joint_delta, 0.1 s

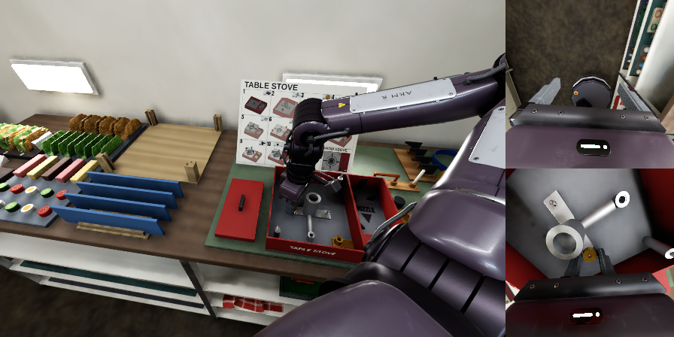R joints -13 114 3 128 -67 12 117, 346 -357 48, -1 0 -100, -30 95 0, 31. L joints 8 130 -13 117 -68 34 -19, 354 448 162, 0 0 -100, 71 -71 0, 110. Torso joints 621. Base. Head -36 43. Camera 120 -48 537, 59 -43 -68, -59 -81 0

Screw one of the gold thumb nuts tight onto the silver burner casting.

R501524486504525506239500 B500500500
